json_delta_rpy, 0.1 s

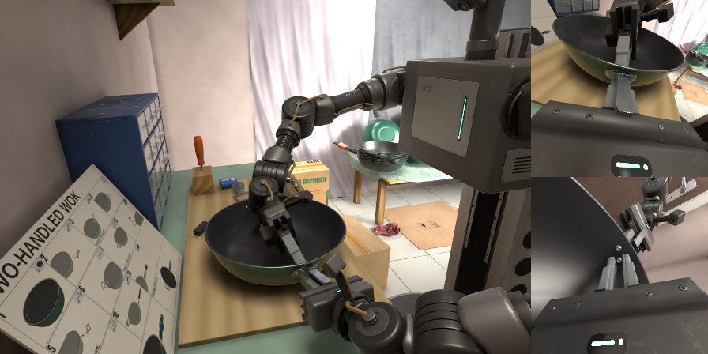R 554 212 77, -19 93 -32, 26 36 90, 13. L 546 248 66, 19 -95 -24, -98 -20 0, 7. Base. Camera 695 733 475, -14 -92 -36, -98 17 -5

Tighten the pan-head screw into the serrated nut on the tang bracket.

{"right": {"position": {"x": -0.1, "y": 1.8, "z": -0.4}, "rotation": {"roll": 0.3, "pitch": -1.4, "yaw": 0.5}}, "left": {"grip": 0.00}}
